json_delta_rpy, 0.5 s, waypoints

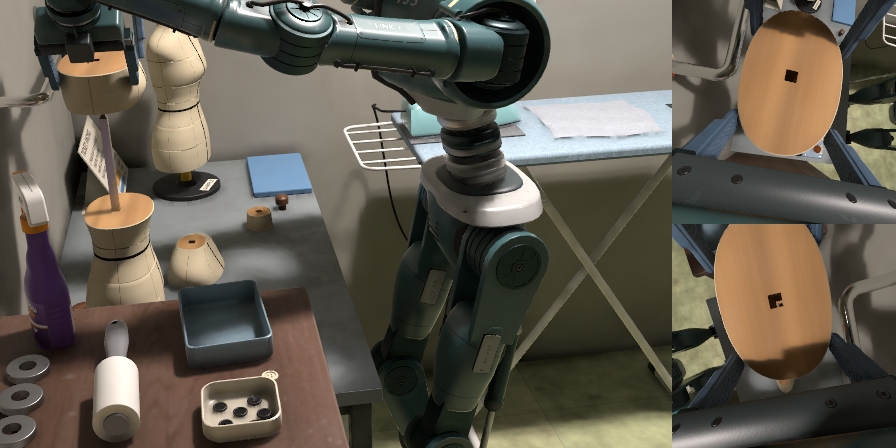R 598 8 512, 2 25 -97, 99 -13 -2, 101. L 614 125 507, -8 -52 -85, -99 14 1, 101. Base. Camera 588 1461 872, -21 -88 -42, -97 25 -3

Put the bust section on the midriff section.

{"right": {"position": {"x": -1.4, "y": 2.9, "z": -124.2}, "rotation": {"roll": 0.4, "pitch": -0.3, "yaw": 0.0}, "grip": 0.87}, "left": {"position": {"x": -0.4, "y": -3.0, "z": -125.2}, "rotation": {"roll": -0.3, "pitch": 0.4, "yaw": 0.5}, "grip": 0.88}, "base": {"forward": 0.0, "left": 0.1, "turn_left": 0.0}}
